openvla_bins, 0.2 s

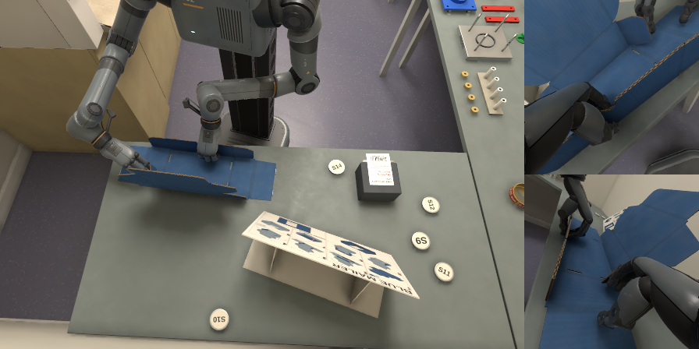R -415 -29 1102, 25 47 84, 77 42 -47, 48, tips 17 14 124, 26 78 125, 6 79 124, -16 80 121. L -187 -81 1141, 3 25 97, 19 -95 24, 0, tips 17 -41 121, 24 -56 122, 6 -55 122, -13 -54 120. Base. Camera 1020, -1 -41 -91

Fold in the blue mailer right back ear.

138 128 125 117 113 85 129 128 128 128 128 128 128 128 128 128 128 128 128 128 128 128 128 128 128 0 128 128 128 128 128 128 128 128 128 128 128 128 128 128 128
